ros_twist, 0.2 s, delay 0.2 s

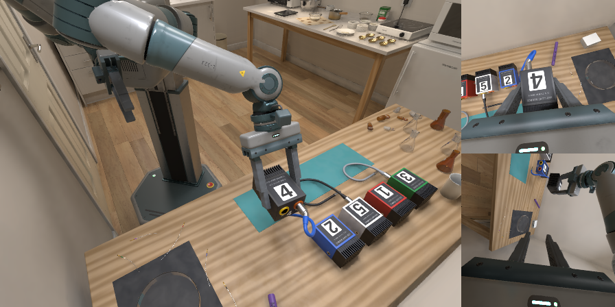R 414 213 327, 64 62 -46, 26 38 89, 42. L 515 637 208, 39 29 -87, 63 -78 2, 75. Camera 889 624 672, -72 -20 -67, -24 97 -4

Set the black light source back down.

right_twist: {linear: {x: 0.000, y: 0.000, z: 0.000}, angular: {x: 0.00, y: 0.00, z: 0.00}}
right_gripper: {position: 0.042}
left_twist: {linear: {x: 0.059, y: 0.038, z: -0.152}, angular: {x: 0.00, y: 0.01, z: 0.04}}
left_gripper: {position: 0.065}
